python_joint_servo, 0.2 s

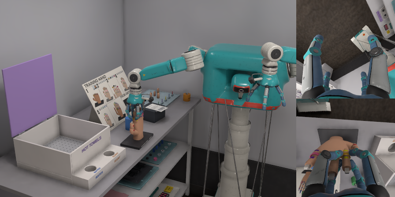R joints 108 5 128 104 85 69 143, 417 -481 151, 5 -1 -100, 67 -74 5, 23, tips 0 -18 123, 20 0 123, 0 19 124, -17 0 124. L joints 102 46 -70 82 -73 101 -30, 489 147 350, 0 0 -100, 0 -100 0, 126, tips 0 73 123, 73 0 123, 0 -73 123, -73 0 123. Torso joints 458. Base. Camera 2021 205 921, -87 -33 -36, -36 93 0
right.servo_j([1.886, 0.087, 2.237, 1.815, 1.486, 1.211, 2.499])
right.gripper.move(0.023)
right.move_thumb(0.000, -0.018, 0.123)
right.move_index(0.020, 0.000, 0.123)
right.move_middle(0.000, 0.019, 0.124)
right.move_ring(-0.017, 0.000, 0.124)
left.servo_j([1.785, 0.808, -1.224, 1.438, -1.280, 1.771, -0.521])
left.gripper.move(0.126)
left.move_thumb(0.000, 0.073, 0.123)
left.move_index(0.073, 0.000, 0.123)
left.move_middle(0.000, -0.073, 0.123)
left.move_ring(-0.073, 0.000, 0.123)
torso.move(0.458)
base.move(0.000, 0.000, 0.000)

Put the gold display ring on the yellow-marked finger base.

right.servo_j([1.892, 0.089, 2.232, 1.819, 1.480, 1.215, 2.497])
right.gripper.move(0.026)
right.move_thumb(0.000, -0.019, 0.123)
right.move_index(0.019, 0.000, 0.123)
right.move_middle(0.000, 0.020, 0.124)
right.move_ring(-0.018, 0.000, 0.124)
left.servo_j([1.786, 0.808, -1.224, 1.439, -1.279, 1.771, -0.521])
